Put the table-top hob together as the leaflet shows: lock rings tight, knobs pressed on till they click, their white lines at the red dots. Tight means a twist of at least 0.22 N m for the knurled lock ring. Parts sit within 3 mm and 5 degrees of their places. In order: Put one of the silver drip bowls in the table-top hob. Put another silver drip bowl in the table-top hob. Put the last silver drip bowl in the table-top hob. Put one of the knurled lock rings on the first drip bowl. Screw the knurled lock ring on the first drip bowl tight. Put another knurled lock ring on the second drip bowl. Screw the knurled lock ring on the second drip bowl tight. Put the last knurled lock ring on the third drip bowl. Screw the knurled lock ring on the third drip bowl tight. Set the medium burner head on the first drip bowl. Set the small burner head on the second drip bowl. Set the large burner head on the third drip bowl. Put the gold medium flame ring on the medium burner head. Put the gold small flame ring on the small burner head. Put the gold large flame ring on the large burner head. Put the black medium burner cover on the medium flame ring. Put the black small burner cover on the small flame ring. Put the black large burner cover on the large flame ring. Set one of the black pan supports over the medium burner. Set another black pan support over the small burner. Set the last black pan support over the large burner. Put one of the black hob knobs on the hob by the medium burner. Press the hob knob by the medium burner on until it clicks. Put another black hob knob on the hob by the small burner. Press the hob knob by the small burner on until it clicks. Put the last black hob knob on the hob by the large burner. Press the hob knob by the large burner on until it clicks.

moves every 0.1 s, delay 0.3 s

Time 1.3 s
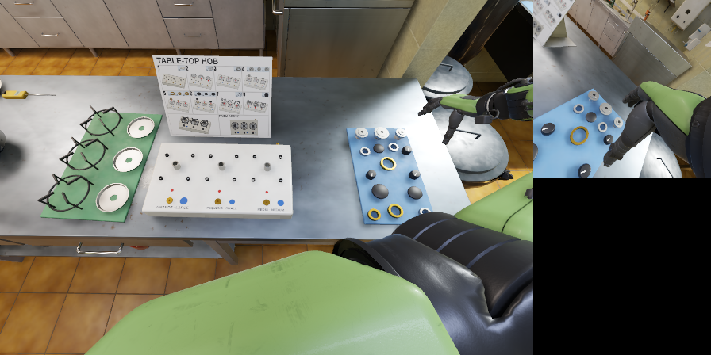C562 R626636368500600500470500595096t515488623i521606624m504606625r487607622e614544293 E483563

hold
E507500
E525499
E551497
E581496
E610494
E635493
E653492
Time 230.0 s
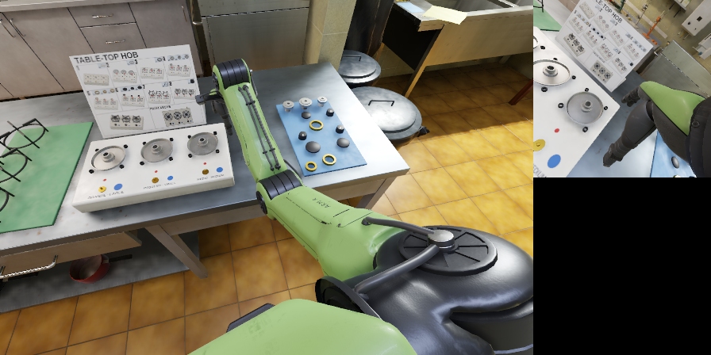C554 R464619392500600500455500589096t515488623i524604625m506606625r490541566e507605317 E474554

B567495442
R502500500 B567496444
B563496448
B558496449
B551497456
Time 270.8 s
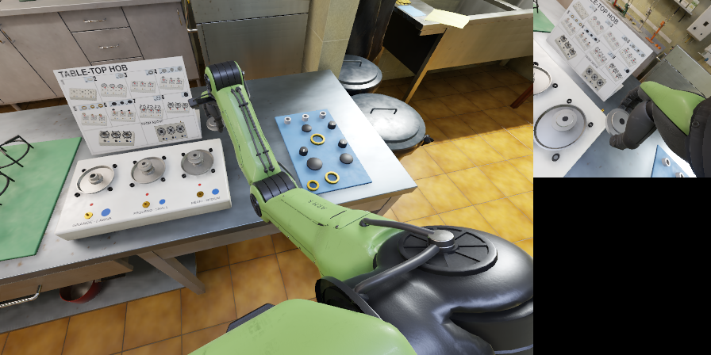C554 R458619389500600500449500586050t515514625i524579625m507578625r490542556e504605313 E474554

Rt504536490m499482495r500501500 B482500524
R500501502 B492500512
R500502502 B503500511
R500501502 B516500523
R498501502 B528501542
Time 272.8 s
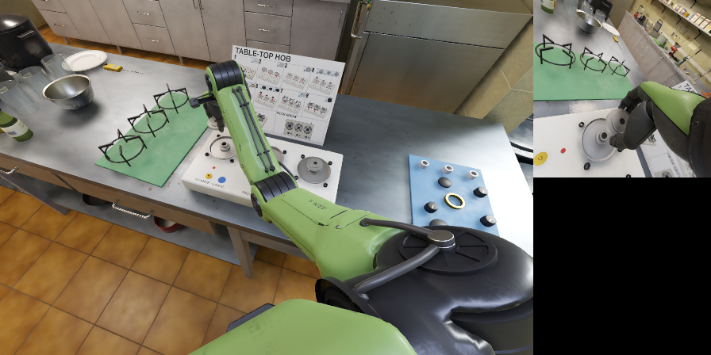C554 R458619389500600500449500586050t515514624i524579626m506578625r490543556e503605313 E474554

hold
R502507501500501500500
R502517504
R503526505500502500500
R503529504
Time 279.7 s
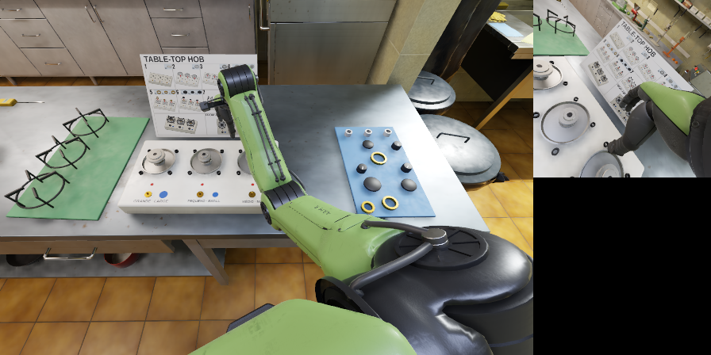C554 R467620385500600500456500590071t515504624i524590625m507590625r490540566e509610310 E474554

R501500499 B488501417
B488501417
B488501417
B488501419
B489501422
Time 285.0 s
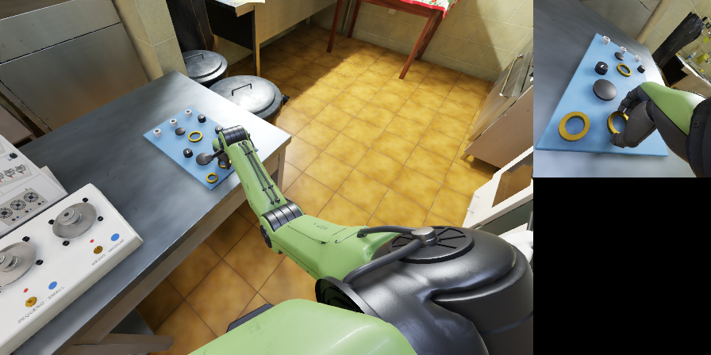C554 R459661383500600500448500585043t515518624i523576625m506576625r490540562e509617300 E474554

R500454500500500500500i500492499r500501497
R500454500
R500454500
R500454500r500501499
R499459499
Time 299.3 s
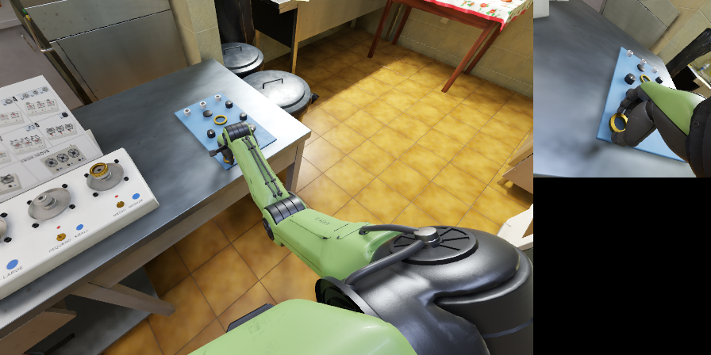C554 R462661388500600500453500588036t515522624i523573625m506573625r490540564e510615304 E474554

R500471500r500500497
R500462500
R499456500t501511498r500501497
R499454500t501512497
R500454499t501514497i499494499m500494498r500501498
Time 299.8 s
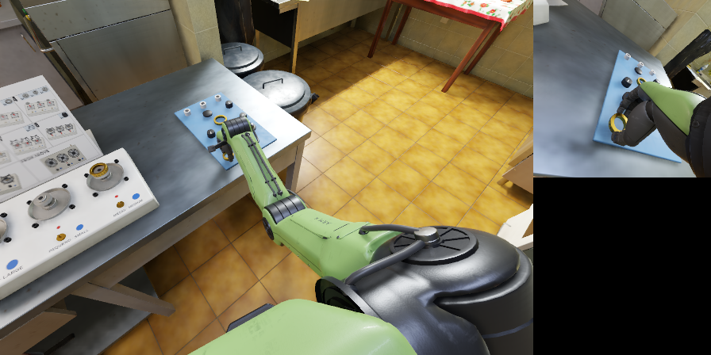C554 R462653388500600501453500588035t515521625i524571625m506572625r490541560e510615304 E474554

R500454500t501514497m500493498r500501498
R499457500i499493499r500501499
R499461500r500501499
R499472500
R500487500
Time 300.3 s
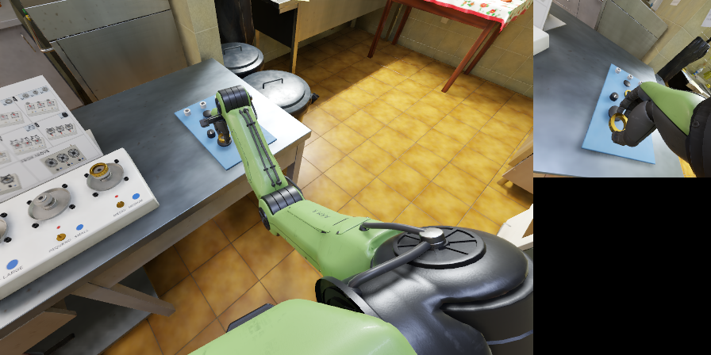C554 R462629388500600501453499588035t515522624i524572625m506572625r490542556e507609310 E474554

R500497500
hold
hold
B501500503
B503500511
B506500522
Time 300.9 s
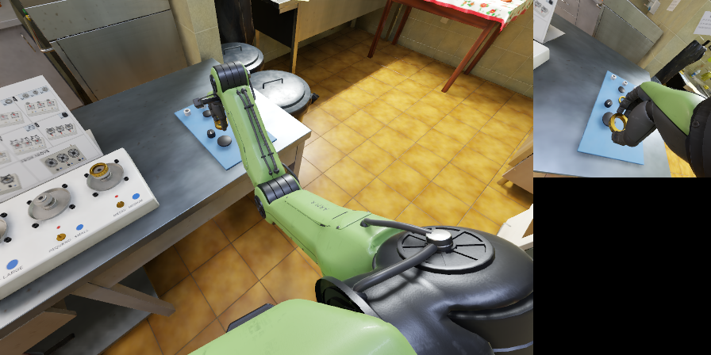C554 R462619388500600500452500588035t515522624i524571625m506572625r490543556e506606312 E474554

R498501500 B509500534
B513501546
B515501556
R498500501 B518501564
B519501569
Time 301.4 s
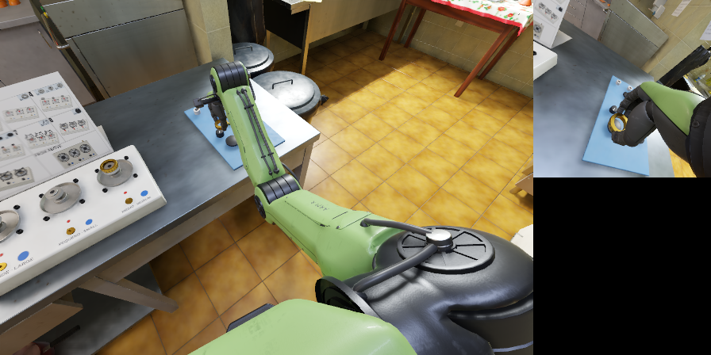C554 R461619388500600500452500588035t515522624i524571625m506572625r490543556e503606313 E474554

R499499500500499500500 B521501575
R499500499 B522502579
B523502581
R499500500500500500500 B522502581
B521502577
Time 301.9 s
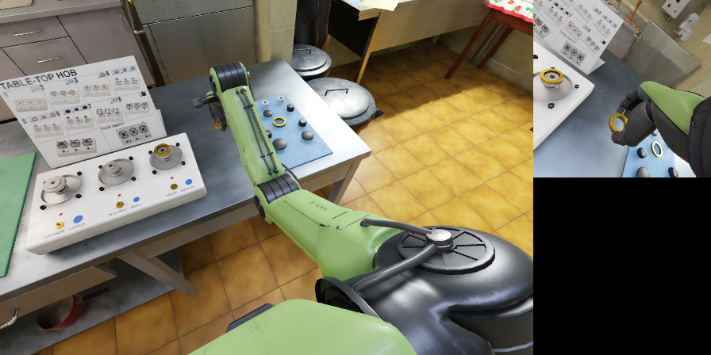C554 R461619388500600500452500588035t515522624i524571625m506572625r490543556e502606313 E474554

B521502574
B520501567
B517501561
B514501553
B512501543
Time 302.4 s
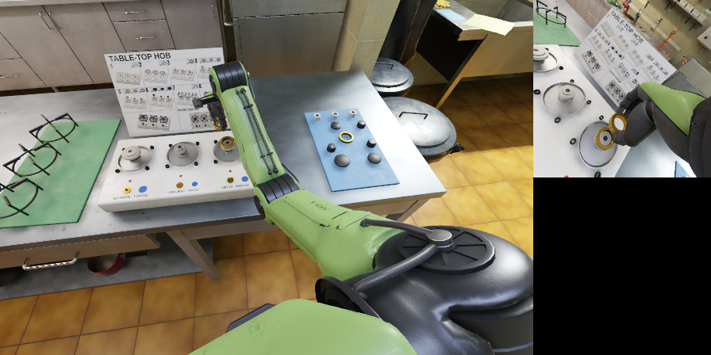C554 R461619388500600500452500588035t515522624i524571625m506572625r490543556e503606313 E474554

R501498498 B509501530
R502499499 B506501519
hold
R502499499
R501499499
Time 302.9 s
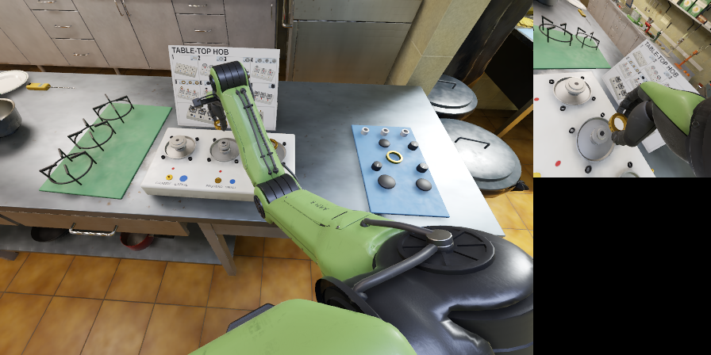C554 R462619388500600500452500588035t515522624i524571625m506572625r490543556e506606312 E474554

hold
hold
hold
R503508499500501500500 B500500500
R506517498500502500500
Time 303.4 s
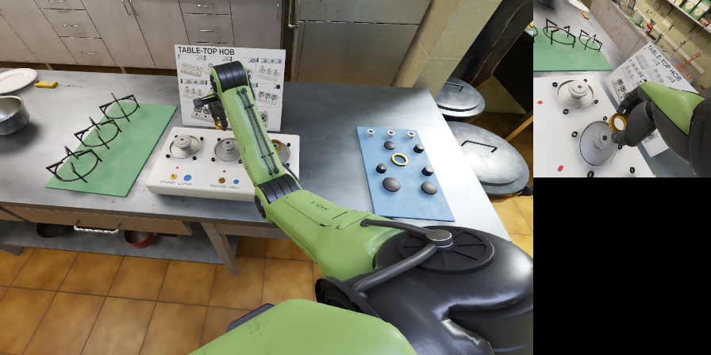C554 R462619389500600500452500588035t515522624i524571625m506572625r490543556e506606312 E474554

R507526498
R506529498500502500500
R503529498
R501523499
R500513500
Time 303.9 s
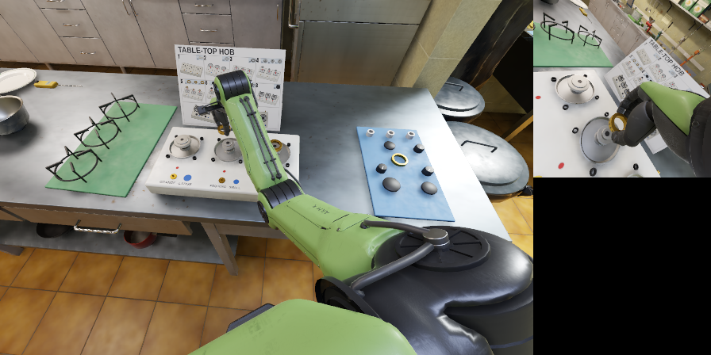C554 R464627388500600500454500589035t515522624i524571625m506572625r490543556e509611309 E474554

hold
hold
hold
hold
hold
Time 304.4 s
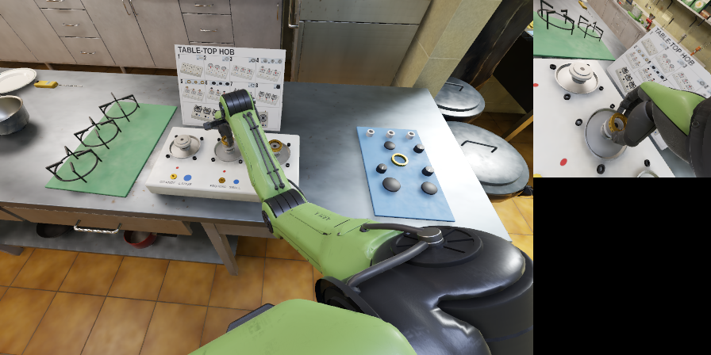C554 R465636388500600500455500589035t515522624i524571625m506572625r490543556e510613307 E474554

hold
hold
hold
R500499500
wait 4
R499502500
R498504500
R498505499
R499505499
R500505500500500500500
R500504500
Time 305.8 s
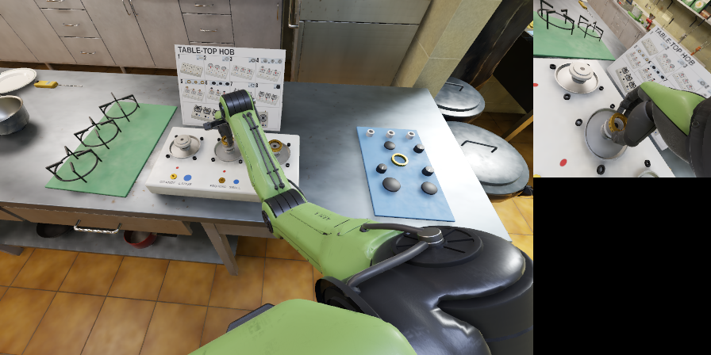C554 R464637388500600500454500589035t515522624i524571625m506572625r490543556e510613307 E474554

R500504500
R500504500
hold
hold
Rt500507499i499496499m500497499
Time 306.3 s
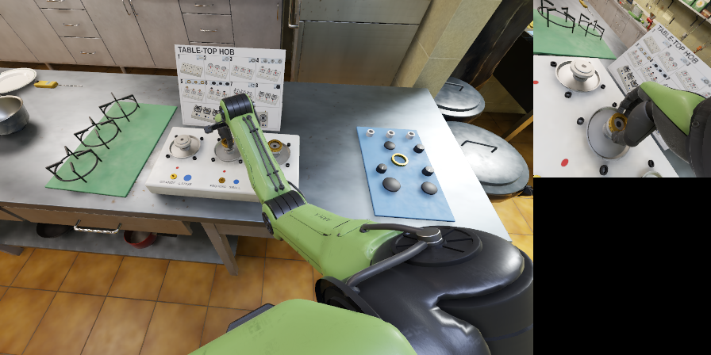C554 R464639388500600500454500589035t515522624i524571625m506572625r490543556e510614306 E474554

Rt500499500i500499500m500499500
Rt500499500i500502500m500502500
Rt500498500i500503500m500503500
Rt500497500i500504500m500504500
Rt500492500i500508500m500507500r500499502
Rm500507500r500499505
Rr500499506
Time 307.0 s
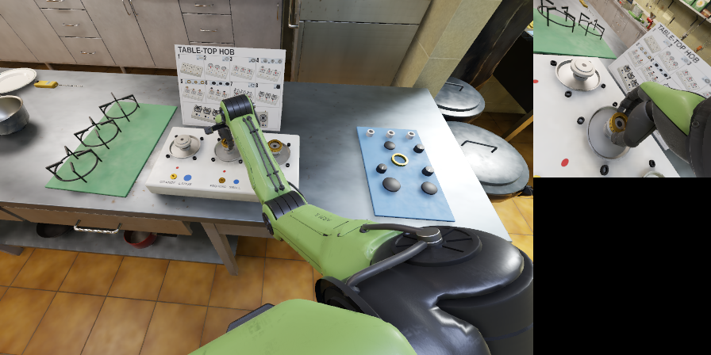C554 R464639388500600500454500589041t515519624i524574625m506575625r490543556e510614306 E474554

Rr500499506
Rr500499505
R500494500r500499504
R500485500
R500474500
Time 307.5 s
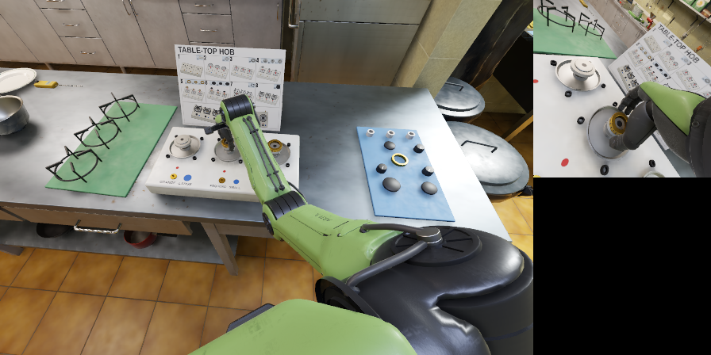C554 R464639388500600500454500589055t515512624i524581625m506582625r490541564e510614306 E474554

R500465500
R502463501499501500500
R505467503499502500500
R506477503
R503489502500501500500
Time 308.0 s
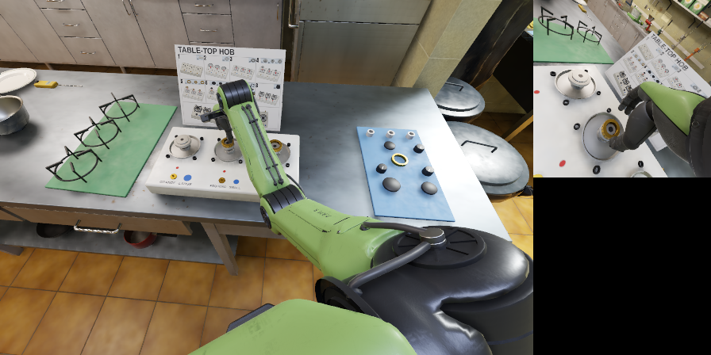C554 R465625388500600500455500589055t515512624i524581625m506582625r490540566e508610310 E474554

R501498500
hold
hold
hold
B500500499
B496500490
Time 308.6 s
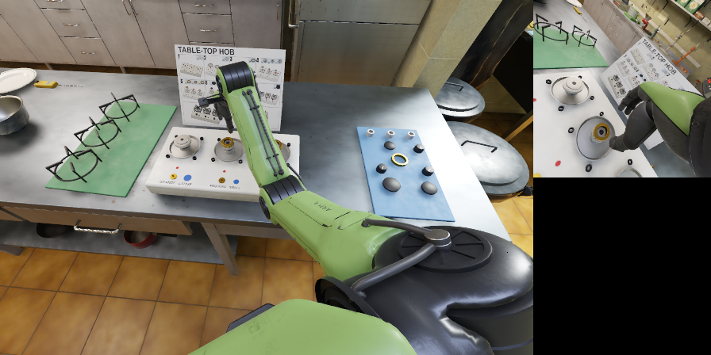C554 R466619389500600500457500590055t515512624i524581625m506582625r490540566e508607312 E474554

B489500473
R502499499 B481501455
R504497498 B476501442
B475501438
B476501441
R498501500500500500500 B479501449
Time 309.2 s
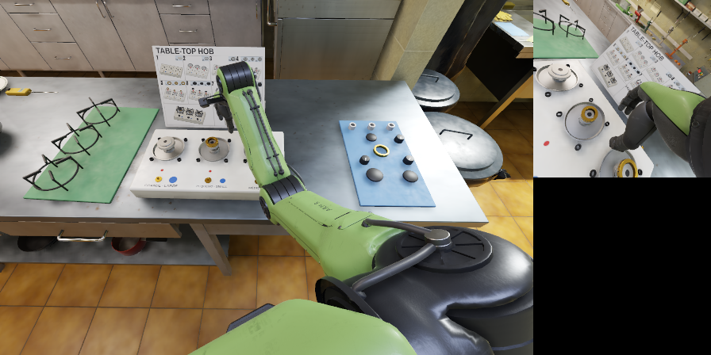C554 R467620389500600500457501590055t515512624i524581625m506582625r490540566e509607312 E474554

B485501465
R499500501 B494500483
R498501502 B502500491
R496502502 B510500484
R499502502 B517500469
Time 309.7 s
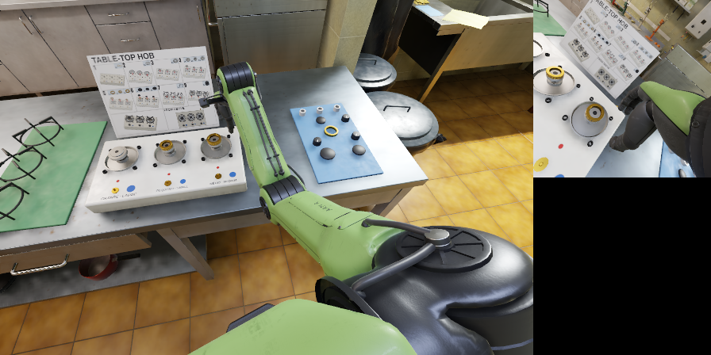C554 R466619389500600500457500590055t515512624i524581625m506582625r490540566e508608313 E474554

B524499455
B530499444
B535498435
R500501501 B539498428
B541497424
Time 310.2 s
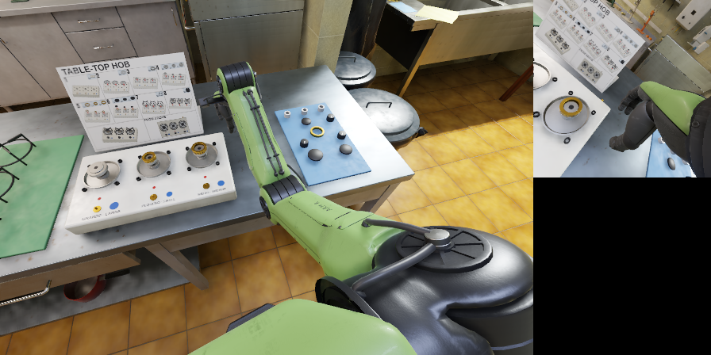C554 R466619389500600500457500590055t515512624i524581625m506582625r490540566e508607313 E474554

B542497422
B542497422
B540497427
B537497433
B532498441
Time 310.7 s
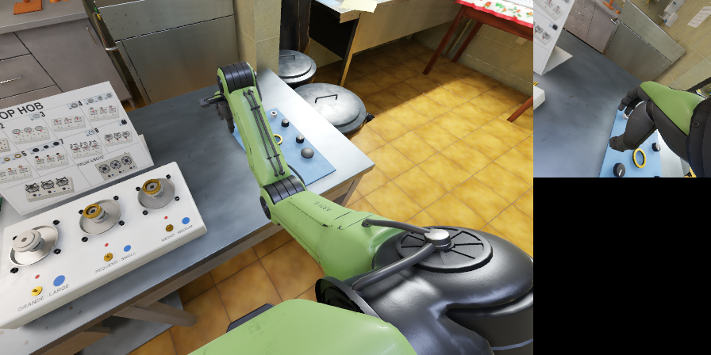C554 R467620389500600500457500590055t515512624i524581625m506582625r490540566e509607312 E474554

B527498452
R500499499 B520499464
B513499477
R499499499 B506499490
R499498498
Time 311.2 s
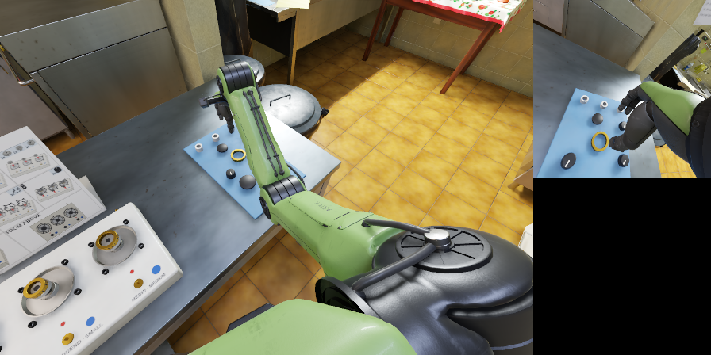C554 R466620389500600500457500590055t515512624i524581625m506582625r490540566e509607312 E474554

hold
hold
hold
hold
R498512499500499500500t500493500i500508500m500507500 B500500500
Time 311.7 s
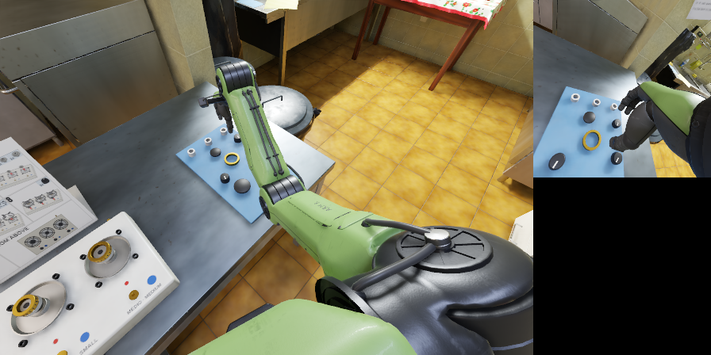C554 R466619389500600500457500590055t515512624i524581625m506582625r490540566e508607313 E474554

R496525498t500491500i500509500m500509500
R495538499500498500500
R496546500i500503500
R498551499
R500550499
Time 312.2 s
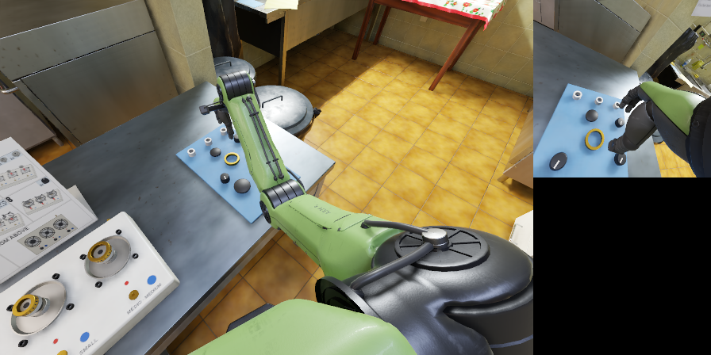C554 R465629389500600500455500589071t515504624i524589625m506590625r490540566e509610310 E474554

R500543499
R500533500
R500519500
hold
hold
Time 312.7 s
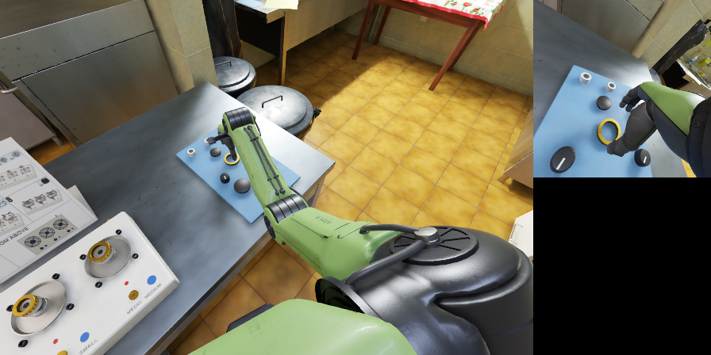C554 R464652388500600500455500589073t515503624i524590626m506591625r490540566e511616304 E474554

hold
hold
R501508500
R501515501
R501518501
R501515500
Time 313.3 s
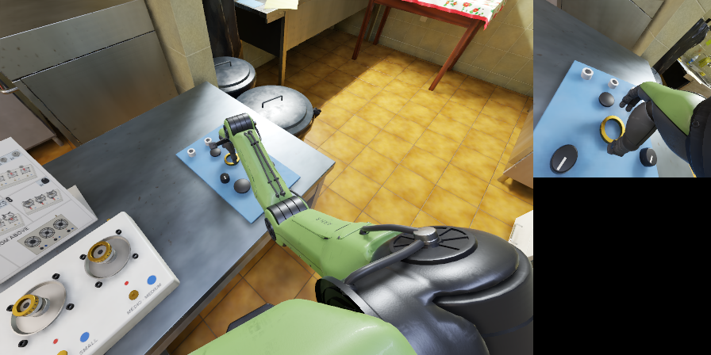C554 R464654388500600500455500589073t515503624i524590626m506591625r490540566e512616304 E474554

R501510499
R500503500
hold
R500500500500500500500
R500500500t500505500i500496500m500496500
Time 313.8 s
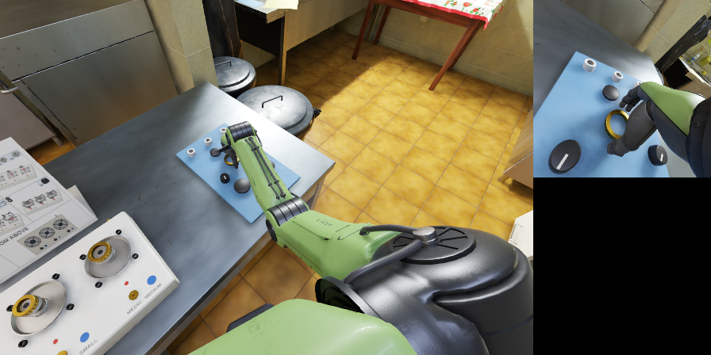C554 R465661388500600500455500589073t515503624i524590626m506590625r490540566e512617303 E474554

Rt500513500i500489500m500488500
Ri500489500m500488500
Rt500511500i500489500m500489500
Rt500502500i500499500m500499500
Rt501508499i499498499m500498499r500500498
Rt501514498i499496499m500496498r500500497
